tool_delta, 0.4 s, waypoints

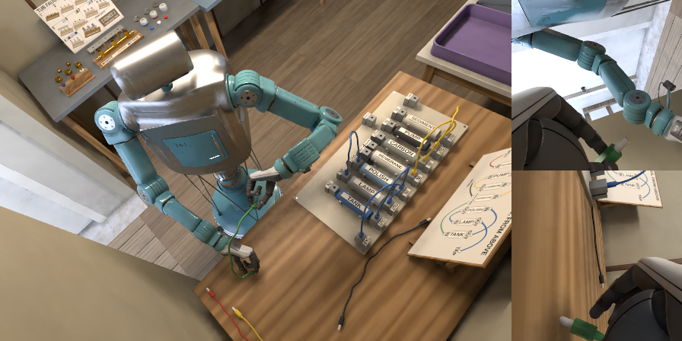R -244 1110 185, 18 75 -64, 96 -26 -3, 17, tips 15 24 124, 15 70 125, 6 43 74. L -172 837 335, -38 53 -75, 89 0 -45, 3, tips 16 -33 124, 16 -58 125, 6 -45 63. Base. Camera 1147, -18 87 47, 98 20 0

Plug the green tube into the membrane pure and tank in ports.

R500500504500500500501t501499500i500499500m500500500 L500500500500500500497t501484494i502515494
